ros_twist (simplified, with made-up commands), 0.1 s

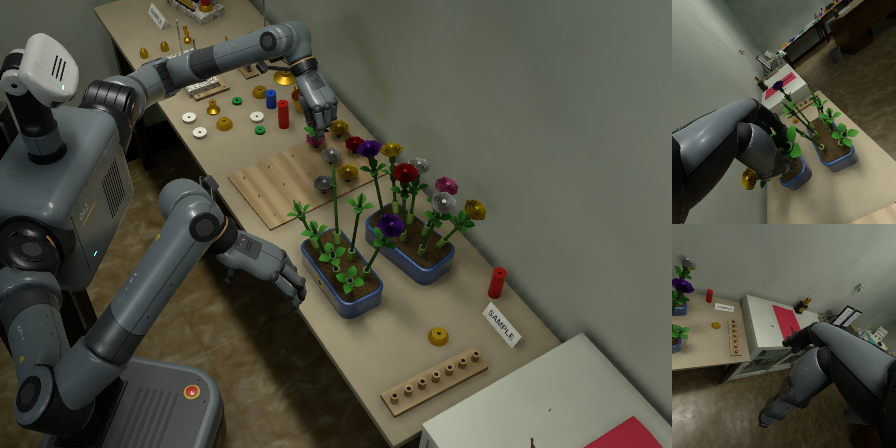R 500 -176 1260, 0 0 -100, 100 0 0, 96, tips 17 -13 122, 29 106 123, 6 107 125, -18 107 121. L 468 408 1077, 13 -19 -97, -70 68 -22, 10, tips 17 -27 123, 25 -63 124, 6 -45 64, -13 -42 56. Base. Camera 758 -931 2333, -12 64 -76, 98 19 1

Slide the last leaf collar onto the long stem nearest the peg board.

right_twist: {linear: {x: 0.000, y: 0.000, z: 0.000}, angular: {x: 0.00, y: 0.00, z: 0.00}}
right_gripper: {position: 0.096}
right_thumb: {thumb_x: 0.000, thumb_y: 0.000, thumb_z: 0.000}
right_index: {index_x: 0.000, index_y: 0.000, index_z: 0.000}
right_middle: {middle_x: 0.000, middle_y: 0.000, middle_z: 0.000}
right_ring: {ring_x: 0.000, ring_y: 0.000, ring_z: 0.000}
left_twist: {linear: {x: 0.089, y: -0.097, z: 0.059}, angular: {x: -0.02, y: -0.07, z: -0.64}}
left_gripper: {position: 0.000}
left_thumb: {thumb_x: 0.000, thumb_y: 0.000, thumb_z: 0.000}
left_index: {index_x: 0.000, index_y: 0.000, index_z: 0.000}
left_middle: {middle_x: 0.000, middle_y: 0.000, middle_z: 0.000}
left_ring: {ring_x: 0.000, ring_y: 0.000, ring_z: 0.000}
cmd_vel: {linear: {x: 0.000, y: 0.000}, angular: {z: 0.00}}
